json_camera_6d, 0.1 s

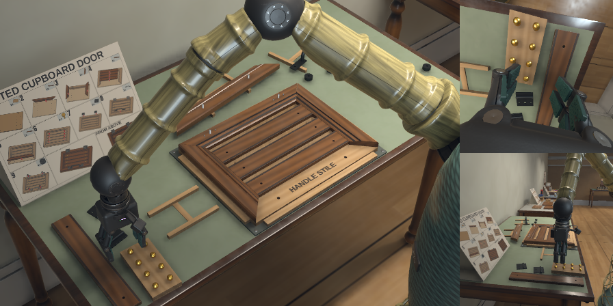R -249 212 1585, 0 71 70, -86 36 -36, 68. Base. Camera 1361, 1 -71 -70
{"arm": {"position": [-0.249, 0.212, 1.585], "rotation": [0.513, 0.604, -0.611, -0.859, 0.361, -0.364], "gripper": 0.068}, "base": [0.000, 0.000, 0.000]}

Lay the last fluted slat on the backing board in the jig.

{"arm": {"position": [-0.298, 0.212, 1.595], "rotation": [0.581, 0.575, -0.576, -0.814, 0.405, -0.417], "gripper": 0.068}, "base": [0.000, 0.000, 0.000]}
